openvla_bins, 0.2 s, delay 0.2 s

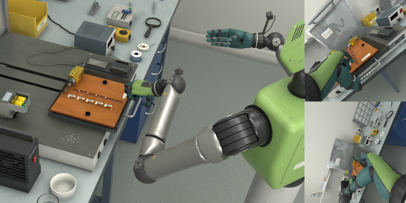R 258 -248 1898, -85 17 -50, -53 -33 78, 96, tips 15 -12 123, 21 106 124, 4 106 125, -13 107 122, -28 104 102. L -66 -5 1908, -35 61 71, 84 54 -6, 33, tips 16 -14 110, 16 -80 110, 6 -43 73, -10 -42 64, -21 -38 58. Camera 1343, 12 -74 -66

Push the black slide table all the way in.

128 128 128 128 128 128 255 128 128 128 128 128 128 128 128 128 128 128 128 128 128 128 139 147 141 147 123 164 89 128 128 128 128 128 128 128 128 128 128 129 129 128 127 129
